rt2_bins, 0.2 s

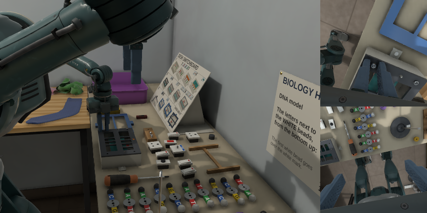R 349 -50 389, 0 0 -100, 0 -100 0, 110. L 307 363 64, 0 -1 -100, 98 20 0, 15. Base. Camera 244 -726 562, 24 91 -35, 97 -24 4

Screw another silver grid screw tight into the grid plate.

0 128 128 128 128 128 128 0 128 128 128 128 128 129 221 128 128 128
